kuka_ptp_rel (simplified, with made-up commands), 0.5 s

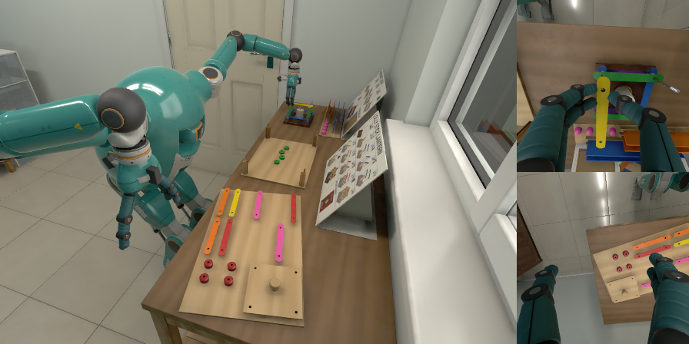R joints 116 122 -67 111 113 -104 -70, 365 -471 251, 0 0 -100, 0 100 0, 126, tips 0 -75 146, 12 74 147, -12 74 147. L joints 96 126 -84 92 -68 77 81, 354 628 125, 1 0 -100, -6 100 0, 14, tips 0 16 145, 12 -15 146, -12 -15 146. Torso joints 345. Base. Camera 726 -784 666, -30 77 -57, 93 38 3

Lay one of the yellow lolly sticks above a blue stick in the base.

R: PTP_REL {A1 0.05, A2 0.05, A3 0.07, A4 -0.01, A5 0.03, A6 -0.08, A7 -0.02}
L: PTP_REL {A1 -0.42, A2 -2.14, A3 -6.93, A4 0.95, A5 -0.35, A6 -8.00, A7 0.13}
L: GRIP(0.2)
